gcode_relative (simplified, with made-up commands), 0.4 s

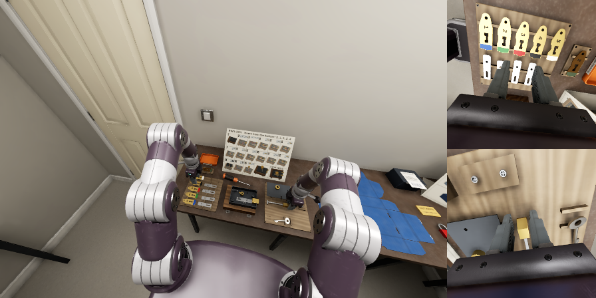R 470 -268 932, 0 0 -100, -100 -1 0, 28. L 459 277 1032, 0 0 -100, 100 2 0, 38. Base. Camera 24 18 1748, 69 15 -70, 22 -98 0

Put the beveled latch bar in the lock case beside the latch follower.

T1 G91 G1 X-0.1 Y-0.1 Z-9.1
